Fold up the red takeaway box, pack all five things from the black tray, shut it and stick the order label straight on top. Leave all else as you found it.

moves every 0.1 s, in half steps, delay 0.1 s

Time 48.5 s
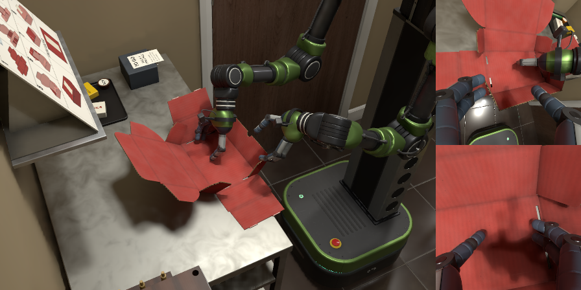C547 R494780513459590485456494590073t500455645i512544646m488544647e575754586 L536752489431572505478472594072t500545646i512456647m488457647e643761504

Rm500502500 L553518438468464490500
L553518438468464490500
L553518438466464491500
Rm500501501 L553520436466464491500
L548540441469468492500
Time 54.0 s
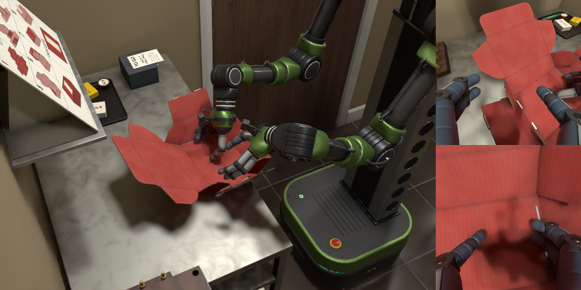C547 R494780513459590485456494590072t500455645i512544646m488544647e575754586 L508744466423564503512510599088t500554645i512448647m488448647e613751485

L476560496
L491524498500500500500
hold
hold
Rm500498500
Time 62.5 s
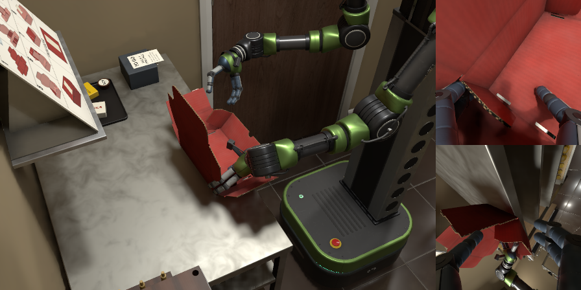C547 R505769562471548417577563509080t500451646i512548646m488548647e619735606 L507778479439578515548521585088t500553645i512448647m488448647e611726490

R470524465489514491500
R474518457495506495500
R485510469
R494504487
hold
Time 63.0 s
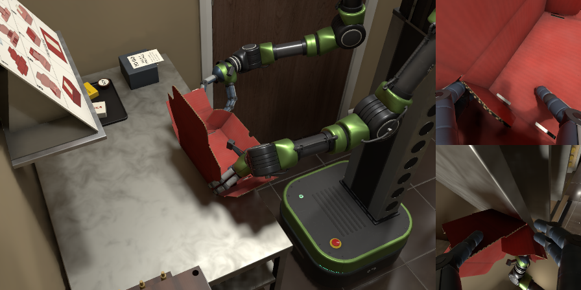C547 R499773555468543416581558499080t500451646i512548646m488548647e615736608 L507778479439578515548521585088t500553645i512448647m488448647e611726490

hold
hold
hold
hold
R501500502
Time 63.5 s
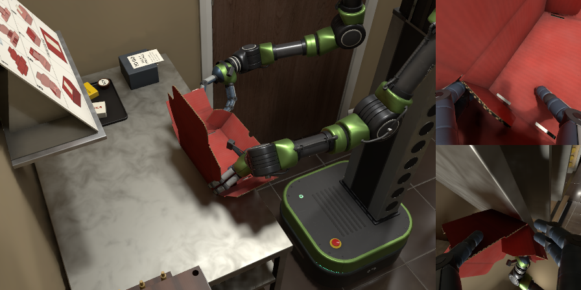C547 R499773555468543416581558499080t500451646i512548646m488548647e614736608 L507778479439578515548521585088t500553645i512448647m488448647e611726490

hold
Li500509500
hold
hold
R507490488505496509500
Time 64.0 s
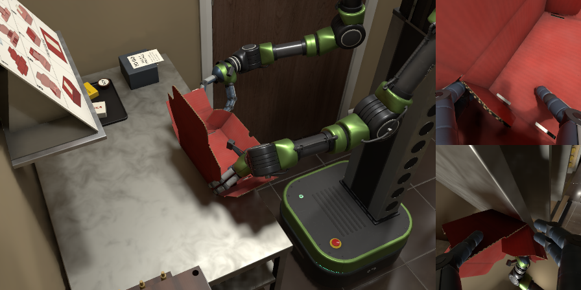C547 R499774556468543416581558499080t500451646i512548646m488548647e614736608 L507778479439578515548521585088t500553645i512448647m488448647e611726490

R512482474507490519500
R517476464510484530500
R519474464510482535500t500497500i500503500m500503500
R522476459515478533500
R523476456521476530500t500496500i500504500m500504500
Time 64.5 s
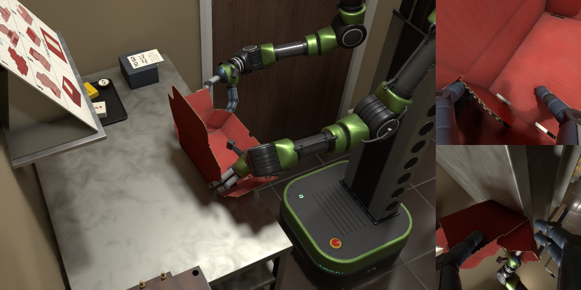C547 R502770550468543416570571510082t500450646i512549646m488549647e615735608 L507778479439578515548521585088t500553645i512448646m488448647e611726490

R521478455523474525500t500496500i500504500m500504500
R516480458523476523500t500496500
R507484465517480518500
R498486471515484517500t500499500i500499500
R493488475516488514500t500505500i500496500m500496500
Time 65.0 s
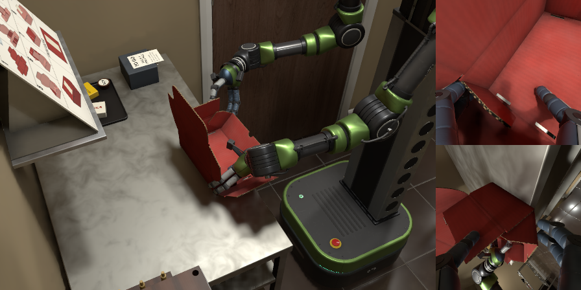C547 R505766541474551418552579532091t500445646i512553646m488554647e613736609 L507778479439578515548521585088t500553645i512448646m488448647e611726490

R491490474521488515500t500511500i500491500m500491500
R488490472528490513500t500520499i500485500m500485500 L507514504490500503500
R490492472537488513500t500523498i500483500m500482500 L509512504488500508500
R490496472542488511500t500514499i500491500m500488500 L510512506486498510500
R493500475543484507500t500513498i500489499m500484499 L510512506485496512500
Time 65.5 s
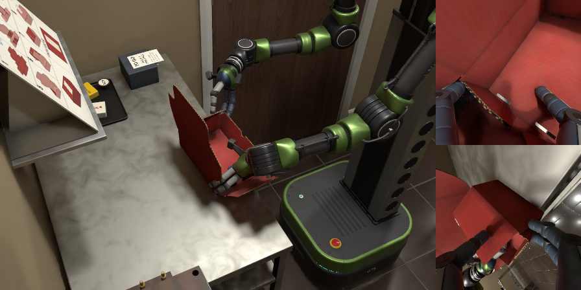C547 R503764535475564427541575552060t500464645i512539647m488542647e608736609 L507778479438577514547522585088t500553645i512448647m488448647e612727491

R494502479542482503500t500504499i500492499m500491499 L510510506483496513500
R494506479542482501500t500494501i500499500m500500499 L507510504483496513500
R495508481541482497500t500486502i500504500m500507500 L507512504482498511500
R495510481542484493500t500484501i500505500m500507500
R495514483542486488500t500488500i500505500m500506500 Lt500505501
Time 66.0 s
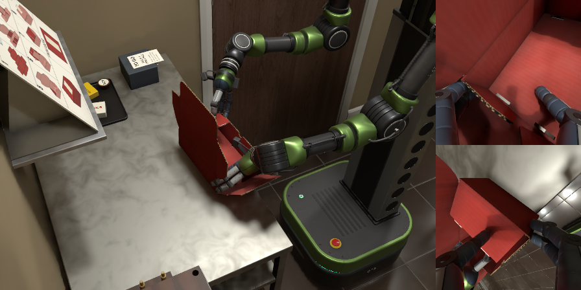C547 R503765531481583448531555577065t500460645i512542647m488542646e600736606 L508777480433573510543528586087t500552645i512448647m488448647e617729493

R496516485544490486500t500492500m500504500 L503518503
R497518488546492485500t500495500i500501500 Li500508500
R497518490546494485500t500498500m500501500 Lt500505500
R498520492544496486500t500508500i500495500m500494500
R499522496541496489500t500517500i500490500m500489500 Li500507500
